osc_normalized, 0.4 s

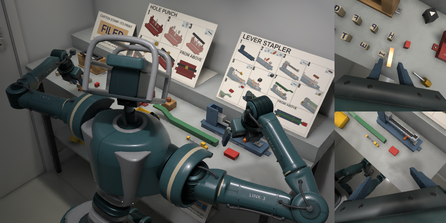R 318 -222 186, 26 33 -91, 80 -59 1, 105. L 317 677 47, 45 11 -89, 23 -97 0, 40. Base. Camera -554 -658 966, 61 54 -58, 66 -75 1

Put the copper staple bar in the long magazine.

[0.000, 0.000, 0.000, 0.000, 0.000, 0.000, -0.91, -0.001, 0.002, -0.124, 0.000, 0.000, 0.014, 0.29, 0.000, 0.000, 0.000]
